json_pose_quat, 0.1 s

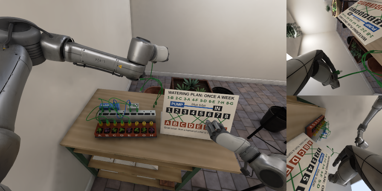R 503 -276 241, 98 3 -21, 2 97 23, 15, tips 15 29 134, 16 73 136, 7 47 80, -11 43 71. L 729 24 442, 82 28 -50, -32 95 0, 0, tips 18 -40 122, 19 -61 123, 7 -49 68, -11 -46 60. Base. Head 8 42. Camera 138 9 716, 73 10 -67, 13 -99 0
{"right": {"position": [0.503, -0.276, 0.241], "rotation": [0.623, 0.078, 0.774, 0.084], "gripper": 0.015, "thumb": [0.015, 0.029, 0.134], "index": [0.016, 0.073, 0.136], "middle": [0.007, 0.047, 0.080], "ring": [-0.011, 0.043, 0.071]}, "left": {"position": [0.729, 0.024, 0.442], "rotation": [0.492, -0.140, 0.855, 0.082], "gripper": 0.000, "thumb": [0.018, -0.040, 0.122], "index": [0.019, -0.061, 0.123], "middle": [0.007, -0.049, 0.068], "ring": [-0.011, -0.046, 0.060]}, "base": [0.000, 0.000, 0.000], "head": [0.131, 0.732]}

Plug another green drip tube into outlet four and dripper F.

{"right": {"thumb": [0.015, 0.028, 0.134], "index": [0.016, 0.072, 0.136]}, "left": {"position": [0.734, -0.008, 0.443], "rotation": [0.494, -0.117, 0.859, 0.070], "thumb": [0.022, -0.068, 0.106], "index": [0.025, -0.037, 0.108], "middle": [0.007, -0.048, 0.067]}, "base": [-0.003, -0.001, 0.037]}
